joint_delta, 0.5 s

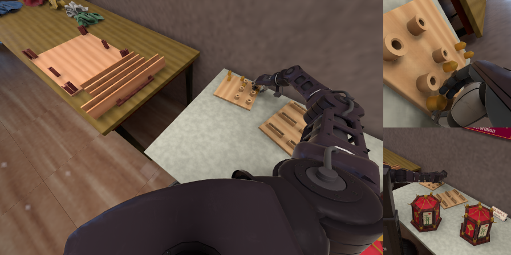R joints 55 60 -67 45 116 -42 -81, 552 -494 41, 19 -24 -95, 78 62 0, 25, tips 13 20 104, 20 57 105, 6 59 105, -8 34 55, -18 33 50. Torso joints 638. Base. Camera 114 -17 579, 46 -10 -88, -21 -98 0

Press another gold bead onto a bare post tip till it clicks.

R493490506484505501485491t500502500i500495500m500491501r500499501l500500500 B500500500
